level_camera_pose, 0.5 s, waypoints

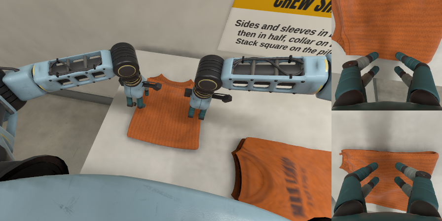R 115 501 292, 3 99 13, -20 13 -97, 35, tips 19 -26 132, 19 25 131, -19 25 131, -19 -26 131. L -100 499 336, 3 99 14, -20 14 -97, 34, tips 19 25 131, 19 -25 131, -19 -26 132, -19 26 131. Base. Head 12 60. Camera 1395, 0 87 49, 100 0 0
R529625323503599513480513403035t500500500i500500500m500500500r500500500 L475625334503599514480514403034t500500500i500500500m500500500r500500500 B500500500 E500500

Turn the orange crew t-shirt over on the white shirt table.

R529625323503599513480514403035 B381500501
